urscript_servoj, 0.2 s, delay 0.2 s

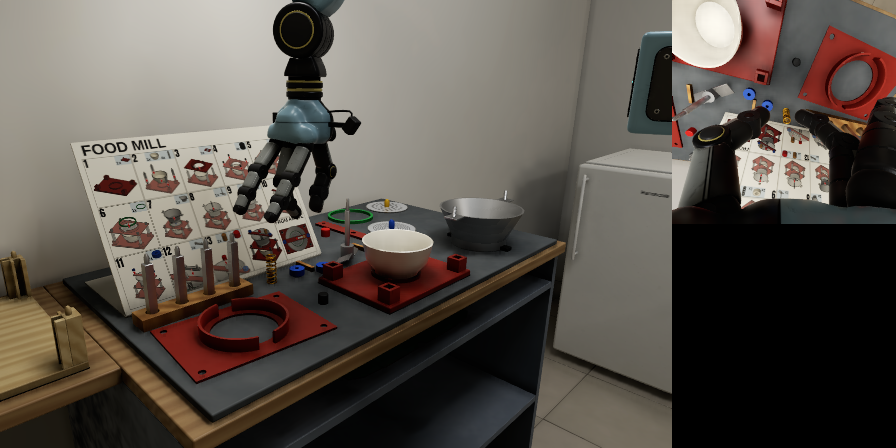R joints 9 44 12 116 -18 22 -69, 639 16 173, 0 3 -100, 8 100 3, 34, tips 0 -32 176, 30 120 161, 0 25 178, -30 124 157. Torso joints 687. Base. Camera 175 722 393, 47 -83 -29, -87 -50 0
servoj([0.1633, 0.7624, 0.2159, 2.0209, -0.3183, 0.3900, -1.1982])
rq_move(199)
set_thumb([0.000, -0.032, 0.176])
set_index([0.030, 0.120, 0.161])
set_middle([0.000, 0.025, 0.178])
set_ring([-0.030, 0.124, 0.157])
set_torso([0.687])
set_base([0.000, 0.000, 0.0000])

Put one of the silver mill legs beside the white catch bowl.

servoj([0.2089, 0.8196, 0.3311, 1.9328, -0.4534, 0.4731, -1.4703])
rq_move(201)
set_thumb([0.000, -0.029, 0.175])
set_index([0.030, 0.122, 0.159])
set_middle([0.000, 0.027, 0.178])
set_ring([-0.030, 0.125, 0.157])
set_base([0.000, 0.000, -0.0002])
